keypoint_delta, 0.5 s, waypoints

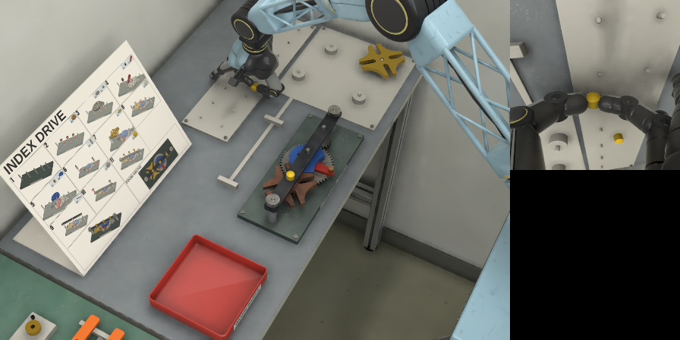R 1 1364 1379, -1 98 21, -81 -13 57, 11, tips 0 -21 157, 30 104 172, 0 13 159, -30 98 175. Base. Camera 1371, 0 78 63, 100 0 0

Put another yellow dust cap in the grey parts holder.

R529494551425487401441490387t500504498i500490504m500492496r500496501 B500500500
